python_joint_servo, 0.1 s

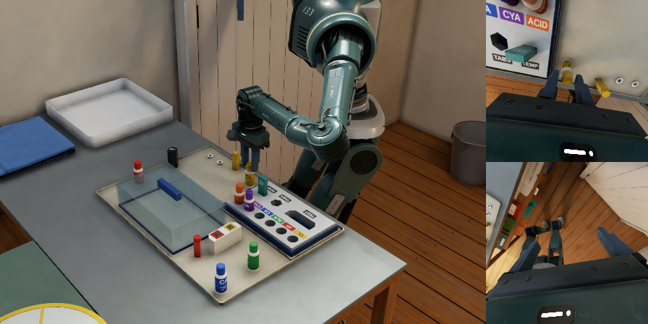R joints -7 118 27 129 123 -87 46, 306 -294 350, 0 0 -100, 0 -100 0, 110. L joints 25 67 -49 134 60 -90 98, 290 262 79, 0 0 -100, 63 -78 0, 31. Torso joints 439. Base. Camera 353 1710 985, -2 -85 -53, -100 3 0
right.servo_j([-0.115, 2.060, 0.472, 2.243, 2.154, -1.512, 0.801])
right.gripper.move(0.110)
left.servo_j([0.438, 1.173, -0.852, 2.346, 1.053, -1.566, 1.703])
left.gripper.move(0.031)
torso.move(0.439)
base.move(0.000, 0.000, 0.000)

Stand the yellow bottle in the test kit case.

left.servo_j([0.433, 1.172, -0.855, 2.342, 1.044, -1.559, 1.701])
